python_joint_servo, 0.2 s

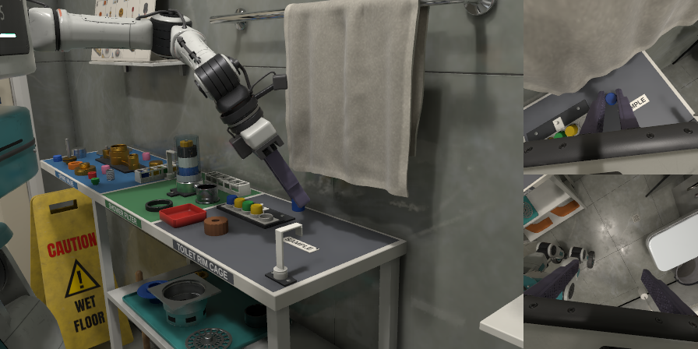R joints 30 119 -5 125 126 -97 28, 262 -391 313, 0 0 -100, 0 -100 0, 128. L joints 87 26 -103 96 53 -75 93, 581 122 72, 51 12 -85, 23 -97 0, 22. Torso joints 342. Base. Camera 514 -765 352, 0 97 -26, 100 -1 -4
right.servo_j([0.531, 2.070, -0.094, 2.175, 2.203, -1.692, 0.486])
right.gripper.move(0.128)
left.servo_j([1.510, 0.453, -1.792, 1.678, 0.921, -1.317, 1.617])
left.gripper.move(0.022)
torso.move(0.342)
base.move(0.000, 0.000, 0.000)

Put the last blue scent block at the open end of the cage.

right.servo_j([0.533, 2.070, -0.094, 2.175, 2.204, -1.694, 0.486])
left.servo_j([1.520, 0.557, -1.804, 1.783, 0.904, -1.242, 1.504])
left.gripper.move(0.018)
